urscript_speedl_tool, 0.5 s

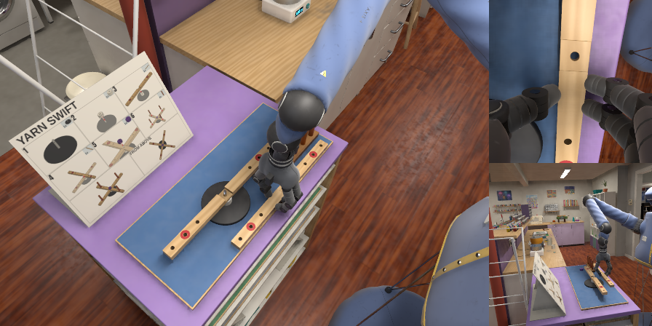R 88 871 511, 0 100 -1, 79 0 -62, 24, tips 0 -22 176, 15 24 178, -15 24 177. Camera 908, 0 81 59, 100 0 0

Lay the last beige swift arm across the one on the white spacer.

speedl(in_tool([-0.001, 0.001, -0.068, 0.00, 0.00, 0.00]), a=5)
rq_move(241)
set_thumb([0.000, 0.000, 0.000])
set_index([0.000, 0.000, 0.000])
set_middle([0.000, 0.000, 0.000])
